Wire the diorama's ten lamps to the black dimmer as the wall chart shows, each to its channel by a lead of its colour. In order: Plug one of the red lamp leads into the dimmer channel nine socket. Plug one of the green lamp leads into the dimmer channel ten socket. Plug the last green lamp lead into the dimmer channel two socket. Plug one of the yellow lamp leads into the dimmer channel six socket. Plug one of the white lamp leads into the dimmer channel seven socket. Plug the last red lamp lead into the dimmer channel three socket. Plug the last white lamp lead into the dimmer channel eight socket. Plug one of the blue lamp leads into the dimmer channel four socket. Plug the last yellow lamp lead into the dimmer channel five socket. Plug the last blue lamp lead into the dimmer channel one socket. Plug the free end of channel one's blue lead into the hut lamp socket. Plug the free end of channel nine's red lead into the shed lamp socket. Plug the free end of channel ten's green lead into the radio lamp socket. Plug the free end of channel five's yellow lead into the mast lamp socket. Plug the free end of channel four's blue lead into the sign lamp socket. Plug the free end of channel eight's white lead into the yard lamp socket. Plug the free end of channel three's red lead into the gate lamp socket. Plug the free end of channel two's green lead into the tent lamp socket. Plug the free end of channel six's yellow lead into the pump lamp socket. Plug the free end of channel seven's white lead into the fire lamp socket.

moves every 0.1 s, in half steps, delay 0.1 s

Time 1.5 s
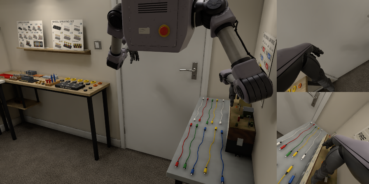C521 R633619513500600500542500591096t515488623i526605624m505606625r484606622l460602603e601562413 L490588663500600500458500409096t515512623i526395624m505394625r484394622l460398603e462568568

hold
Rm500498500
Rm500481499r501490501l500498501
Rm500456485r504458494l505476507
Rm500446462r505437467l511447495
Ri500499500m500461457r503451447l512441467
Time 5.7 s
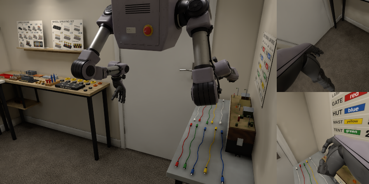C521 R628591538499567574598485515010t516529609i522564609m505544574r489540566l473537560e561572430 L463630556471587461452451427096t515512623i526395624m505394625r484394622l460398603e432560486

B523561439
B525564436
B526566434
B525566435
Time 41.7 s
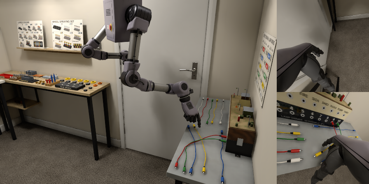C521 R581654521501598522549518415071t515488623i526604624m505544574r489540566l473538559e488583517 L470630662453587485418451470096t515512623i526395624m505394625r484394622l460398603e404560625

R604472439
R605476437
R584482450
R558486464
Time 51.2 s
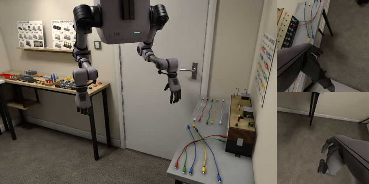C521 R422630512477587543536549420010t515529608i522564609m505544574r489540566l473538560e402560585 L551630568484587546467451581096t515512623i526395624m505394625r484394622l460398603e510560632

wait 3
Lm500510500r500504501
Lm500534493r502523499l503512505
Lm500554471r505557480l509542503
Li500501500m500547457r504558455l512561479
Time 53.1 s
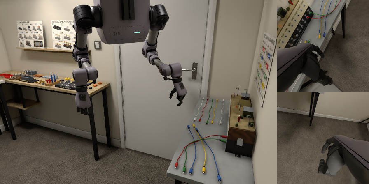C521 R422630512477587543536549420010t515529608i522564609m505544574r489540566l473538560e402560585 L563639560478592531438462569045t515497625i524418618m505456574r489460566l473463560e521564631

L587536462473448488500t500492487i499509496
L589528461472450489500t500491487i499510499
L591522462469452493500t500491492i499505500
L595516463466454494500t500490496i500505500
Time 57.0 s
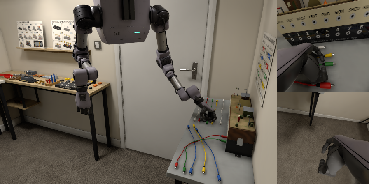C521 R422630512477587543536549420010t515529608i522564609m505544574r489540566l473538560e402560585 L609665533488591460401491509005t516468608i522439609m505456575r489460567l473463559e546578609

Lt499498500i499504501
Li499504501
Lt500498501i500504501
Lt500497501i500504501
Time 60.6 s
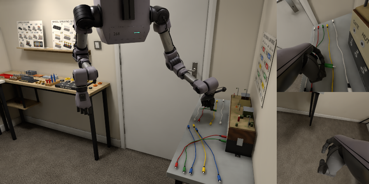C521 R422630512477587543536549420010t515529608i522564609m505544574r489540566l473538560e402560585 L621653551515597479500478402000t514462608i521448609m505455563r488457556l472460551e562579595

L500500500t502494497
Lt502497499i500504498
Lr500500501
Lm500500501
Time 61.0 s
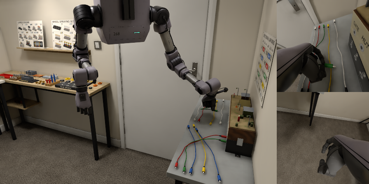C521 R422630512477587543536549420010t515529608i522564609m505544574r489540566l473538560e402560585 L622653551516597480503479402000t514462608i521448609m505455563r488457556l472460551e563579594

Ll500500501
hold
hold
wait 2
L521508501502486501500
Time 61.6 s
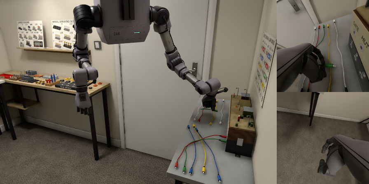C521 R422630512477587543536549420010t515529608i522564609m505544574r489540566l473538560e402560585 L622653551516597480503479402000t515462608i521448610m505455564r488457557l472460552e563579594

L542514501506476502500
L554510499504482501500t502495498
L549508499t502494497i500506497
L539506498t502493497i500506496l500500499
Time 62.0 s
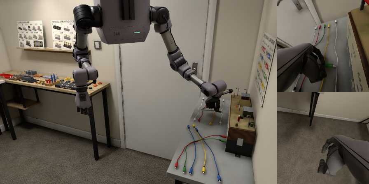C521 R422630512477587543536549420010t515529608i522564609m505544574r489540566l473538560e402560585 L631656551517597484514481403000t515462608i521448610m505455564r488457557l472460552e570578585

L526502493t502492496i500507495m500500499
L515500493t502493497i500506496r500500499
L510500495t502496498i500504498
L510500495r500500501
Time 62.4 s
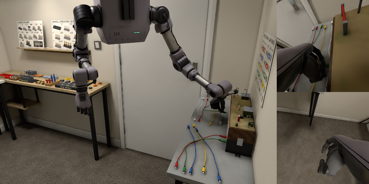C521 R422630512477587543536549420010t515529608i522564609m505544574r489540566l473538560e402560585 L636656550517597484514481403000t514462608i521448609m505455563r488457556l472460551e572577581

L511498493m500500501r500500501
L511498493l500500501
L510498495501500498500
Lt502495498i500505497
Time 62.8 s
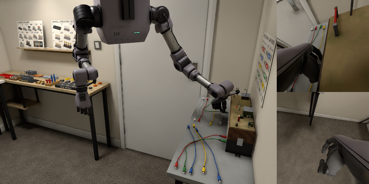C521 R422630512477587543536549420010t515529608i522564609m505544574r489540566l473538560e402560585 L638656549517597484514482403000t514462608i521448610m505455564r488457557l472460551e573577579

L507498494t502494498i499506497
Lt502494497i499507496l500500499
Lt503493497
Li499509495
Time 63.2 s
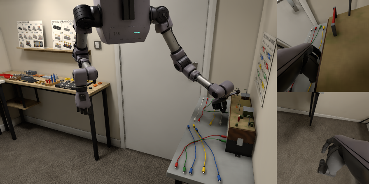C521 R422630512477587543536549420010t515529608i522564609m505544574r489540566l473538560e402560585 L638656549517597485514482403000t514461608i521447610m505455564r488457557l472460552e573577578

Lt503492496i499509494
L511498493t503491496i499510494
L514498490m500500499r500500499
L515494489
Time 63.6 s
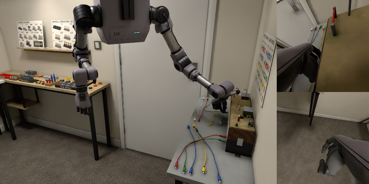C521 R422630512477587543536549420010t515529608i522564609m505544574r489540566l473538560e402560585 L638657549517597485515482403000t513461608i521447610m505455564r488457557l472460551e573577578

L517492489
L519492488
L518492487
L518492485
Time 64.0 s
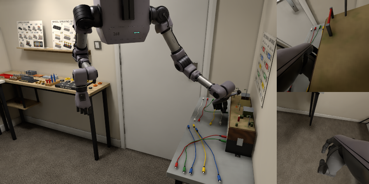C521 R421630512477587544536549420010t515529608i522564609m505544574r489540566l473538560e402560585 L639657549517597485515482403000t512459608i521447611m505455563r488457556l472460551e574577576

hold
L512492490
L514490490
hold
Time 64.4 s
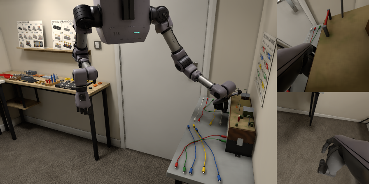C521 R422630512477587544536549420010t515529608i522564609m505544574r489540566l473538560e402560585 L640656548517597485515482403000t512459607i521446611m505455563r488457556l472460551e574576575

hold
L504496495t504495497i499510494m500500501r500500501
L497500501500500500500t504502499i500502496m500501505r500501504l500501503
L497502501t503509501i501493498m500499507r500500507l500501506
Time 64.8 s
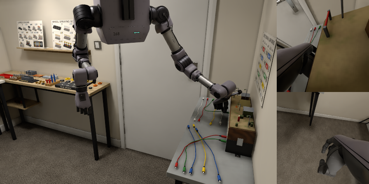C521 R422630512477587543536549420010t515529608i522564609m505544574r489540566l473538560e402560585 L640656548517597485515482403000t513460608i521446611m505455564r488457556l472460551e574577576

L496498500t502511502i501489500m500501509r500502508l501502507
L485478507500504500500t502511503i501489501m500501507r500502506l500501505
L467460515500510500500t501506500i501495500m500501504l500501503
L439464526498528499500t500501499i500499500
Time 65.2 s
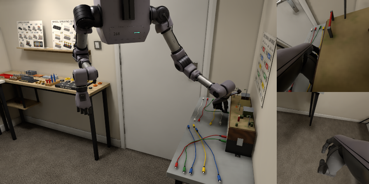C521 R422630512477587543536549420010t515529608i522564609m505544574r489540566l473538560e402560585 L637653549517597484513482402010t516471610i522436610m505457574r489460565l473462559e572577583

L424474527499546497500i500501500
L435490514498558495500
L461502490495564492500
L479508477493564491500
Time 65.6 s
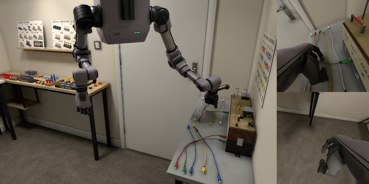C521 R422630512477587544536549421010t515529608i522564609m505544574r489540566l473538560e402560585 L625648553514597479484481403010t515471608i522436610m505457574r489460566l473463560e564577599

L484510475493564491500
L486512474493566489500
L487512472492566488500
L487512472492566488500
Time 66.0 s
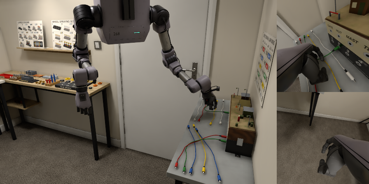C521 R422630512477587543536549420010t515529608i522564609m505544574r489540566l473538560e402560585 L621650547508595469440480422010t515471608i522436609m505457574r489460566l473463560e555577606

L489510472492562488500
L489512472491564490500
L489512472493564491500
L491512473493564489500
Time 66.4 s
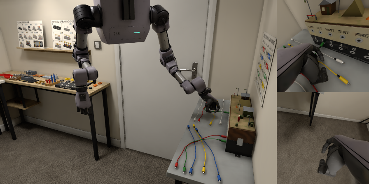C521 R422630512477587543536549420010t515529608i522564609m505544574r489540566l473538560e402560585 L618653540497593462407483466010t515471608i522436609m505457574r489460566l473463560e552575613

L491510473492560488500
L491508479493550491500
L493506485496536494500
L497502490496518499500
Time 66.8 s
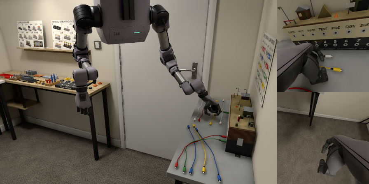C521 R422630512477587543536549420010t515529608i522564609m505544574r489540566l473538560e402560585 L616655535489592461401489503010t515471608i522436609m505457574r489460566l473463560e552574614

L501500496498506499500
hold
L500500500
hold
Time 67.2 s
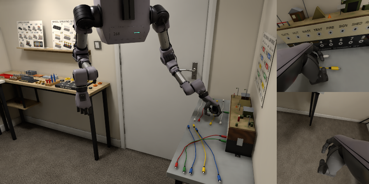C521 R422630512477587543536549420010t515529608i522564609m505544574r489540566l473538560e402560585 L615655534487591461401491511010t515471608i522436609m505457574r489460566l473463560e553574614

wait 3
L495516490499504502500
L491530479499508502500
L489538477500510500500
L492538482502508501500
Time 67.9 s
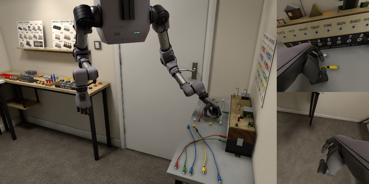C521 R422630512477587543536549420010t515529608i522564609m505544574r489540566l473538560e402560585 L614658531485591461402490514010t515471608i522436609m505457574r489460566l473463560e552576611

L495532490
L498524495500502500500
hold
L497506501
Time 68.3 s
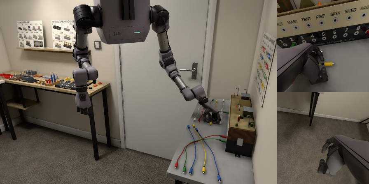C521 R422630512477587543536549420010t515529608i522564609m505544574r489540566l473538560e402560585 L613665529483591462402490518010t516471608i522437609m505457574r489460566l473463560e550579605

Li500499501
hold
Lt500499500i500500501
L497508503t500496500i500504501
L497510503t500495500
L497510503i500504501
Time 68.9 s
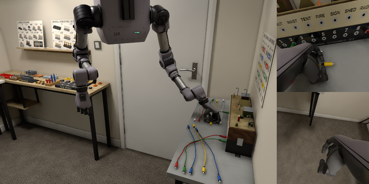C521 R422630512477587543536549420010t515529608i522564609m505544574r489540566l473538560e402560585 L614665529484591462402490518005t516468608i522439609m505457574r489460566l473463560e550579605

Li500504501
Lt499498501
Lt499498501i499504501
Lt499497501i499504501
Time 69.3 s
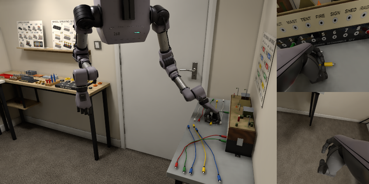C521 R422630512477587543536549420010t515529608i522564609m505544574r489540566l473538560e402560585 L614665528484591462402490518001t516466608i522443609m505457574r489460566l473463560e551579605

Li499504501
Lt499497501i499504501
Lt500499500i500501499
Lt500496498i500504497m500500498r500500498l500500498
